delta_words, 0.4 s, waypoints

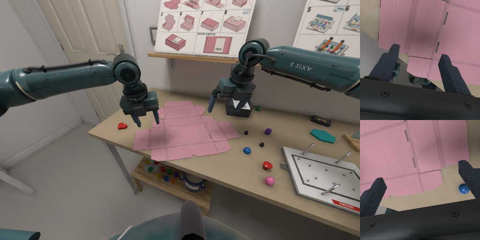R 177 262 404, -11 98 16, 99 9 13, 110. L -123 292 359, 6 98 18, 99 -9 14, 60. Base. Camera 412, 0 62 79, 100 0 0

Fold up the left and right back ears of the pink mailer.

R right 0 tipaway 0 L right 0 tipaway 0 B531490510
